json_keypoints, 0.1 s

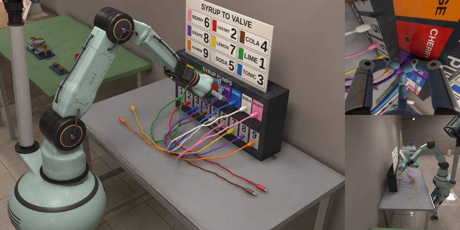R 652 -54 205, 72 -30 -63, 42 -54 73, 10, tips 0 -15 132, 6 4 128, -15 9 133. Base. Camera -477 -1204 1101, 52 68 -52, 79 -61 0
{"arm": {"points": [565.7, -18.8, 280.2, 645.9, -46.1, 193.8, 658.5, -62.5, 216.1], "thumb": [0.0, -15.3, 132.3], "index": [6.1, 3.9, 127.8], "middle": [-14.5, 9.0, 133.2]}, "base": [0.0, 0.0, 0.000]}

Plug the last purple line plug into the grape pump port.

{"arm": {"points": [563.6, -21.9, 277.0, 643.8, -44.2, 188.2, 660.1, -67.0, 217.9], "thumb": [0.0, -21.9, 132.9], "index": [13.7, 7.8, 128.7], "middle": [-20.1, 11.4, 133.1]}, "base": [-0.1, 0.0, 0.000]}
